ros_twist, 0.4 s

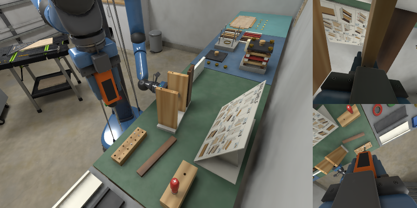R 720 -31 1286, 1 0 -100, 28 -96 0, 46. L 467 312 948, 73 69 0, -69 73 0, 22. Base. Camera 1092 -9 1557, -69 21 -70, 35 93 -7

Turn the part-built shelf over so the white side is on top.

right_twist: {linear: {x: 0.000, y: 0.000, z: 0.000}, angular: {x: 0.00, y: 0.00, z: 0.00}}
right_gripper: {position: 0.037}
left_twist: {linear: {x: -0.003, y: 0.000, z: 0.099}, angular: {x: -0.66, y: -0.63, z: 0.01}}
left_gripper: {position: 0.000}
cmd_vel: {linear: {x: 0.000, y: 0.000}, angular: {z: 0.000}}
